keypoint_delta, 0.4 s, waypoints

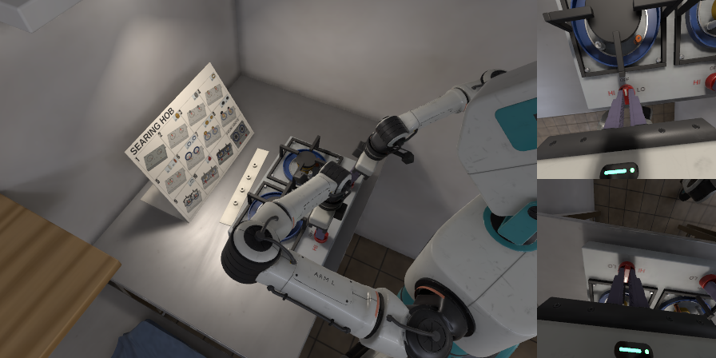R 241 944 673, -23 97 12, -47 0 -89, 11. L 141 944 493, 0 100 0, 46 0 89, 11. Base. Camera 1032, -1 81 58, 100 1 0

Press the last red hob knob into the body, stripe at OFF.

R499511501496500490506500509 L499512500496500490506500509 B500500500
